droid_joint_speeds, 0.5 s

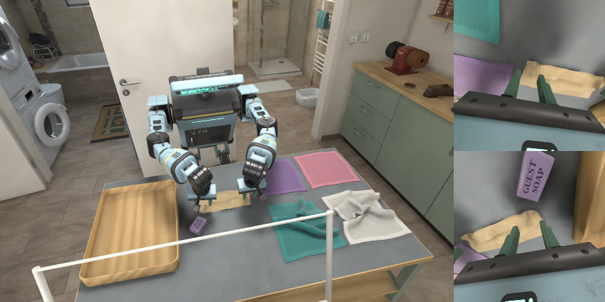R joints 128 4 -94 39 -74 105 -135, 619 -94 68, -28 1 -96, -14 -99 3, 43. L joints 128 4 -94 37 106 -106 34, 623 106 70, -29 1 -96, -1 -100 -1, 34. Torso joints 333. Base. Camera 1389 -112 910, -79 13 -60, 20 98 -4

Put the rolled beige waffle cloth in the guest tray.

[0.18, 0.21, -0.06, 0.63, 0.05, -0.23, 0.94, 0.49, 0.18, 0.39, -0.01, 0.69, 0.01, 0.15, 0.28, 0.64, 0.002, 0.000, 0.000, 0.000]
